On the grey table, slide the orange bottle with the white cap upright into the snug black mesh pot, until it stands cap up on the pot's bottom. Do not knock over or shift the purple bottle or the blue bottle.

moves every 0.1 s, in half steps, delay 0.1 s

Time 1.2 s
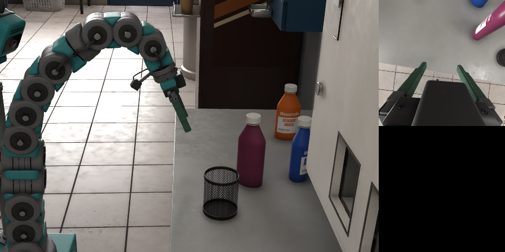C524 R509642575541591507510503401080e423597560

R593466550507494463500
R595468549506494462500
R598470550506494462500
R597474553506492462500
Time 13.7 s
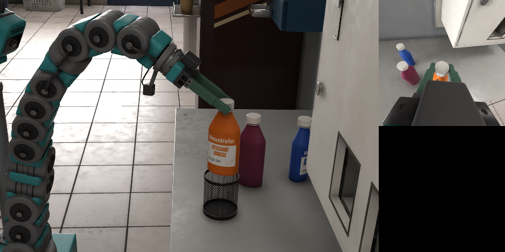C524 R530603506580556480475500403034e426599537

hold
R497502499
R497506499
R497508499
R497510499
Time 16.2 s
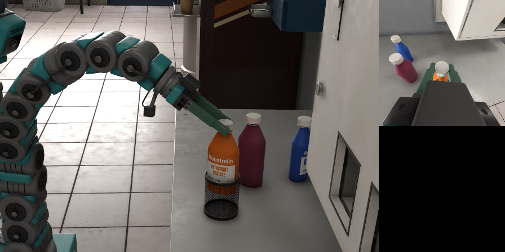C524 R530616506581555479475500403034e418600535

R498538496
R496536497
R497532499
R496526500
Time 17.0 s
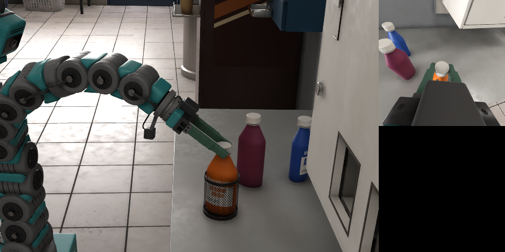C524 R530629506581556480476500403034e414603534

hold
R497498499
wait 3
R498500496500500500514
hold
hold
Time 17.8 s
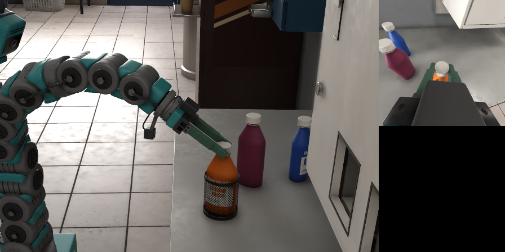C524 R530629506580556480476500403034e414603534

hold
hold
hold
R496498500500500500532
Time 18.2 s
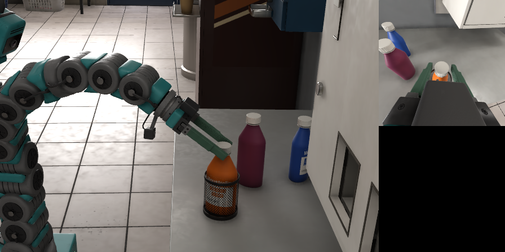C524 R530629506580556480475500403048e414603534

R489492501
R481482503
R471470505
R463460507
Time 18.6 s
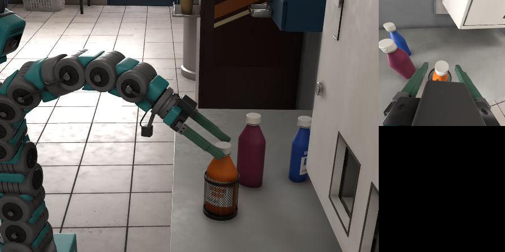C524 R527627506580556480475500403075e413602535

R455452509
R453450509501500502500
R459450507
R467456505
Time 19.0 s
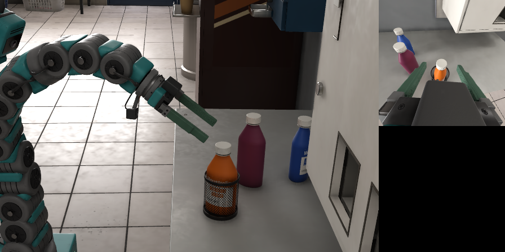C524 R518617509580556480476500403080e406599537

R476468505
R483480502
R491488500
hold
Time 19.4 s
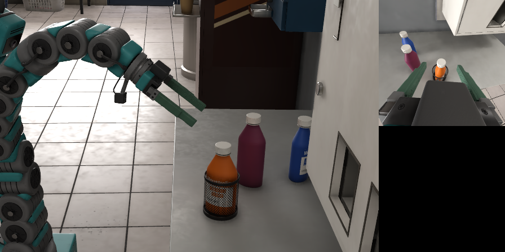C524 R513609510580556480475500403080e404597538

hold
hold
hold
hold
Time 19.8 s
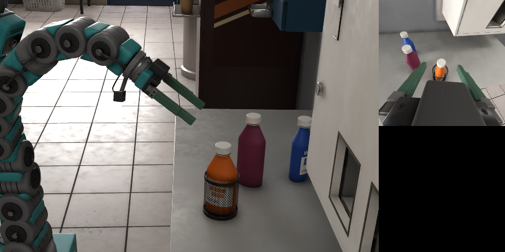C524 R513609510580556480475500403080e404597539

hold
hold
hold
hold
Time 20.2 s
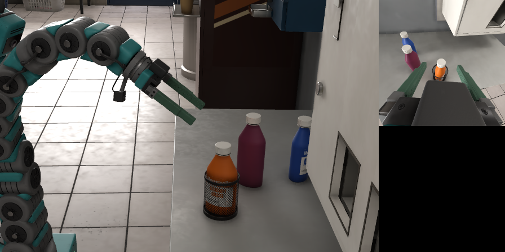C524 R513609510580556480475500403080e404597539

done
